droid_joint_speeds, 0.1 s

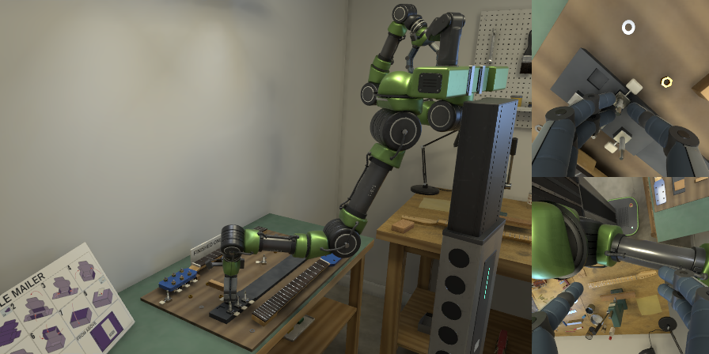R joints 14 93 114 9 104 -9, 221 -272 1647, -17 4 -98, 99 0 -17, 90, tips 0 -54 146, 12 53 147, -12 53 147. L joints 50 17 81 37 -96 89, 447 568 912, -1 9 -100, 72 -69 -7, 13, tips 0 16 145, 12 -14 146, -12 -13 146. Torso joints 736. Base. Camera -482 1393 1672, 66 -70 -27, -73 -68 1

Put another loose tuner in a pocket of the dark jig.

[0.00, 0.00, 0.00, 0.00, 0.00, 0.00, 0.29, 0.000, 0.000, 0.000, 0.000, 0.000, 0.000, 0.000, 0.000, 0.000, 0.00, 0.01, 0.11, 0.01, -0.10, 0.07, 0.90, 0.000, 0.000, 0.000, 0.000, 0.000, 0.000, 0.000, 0.000, 0.000, 0.000, 0.000, 0.000, 0.00]
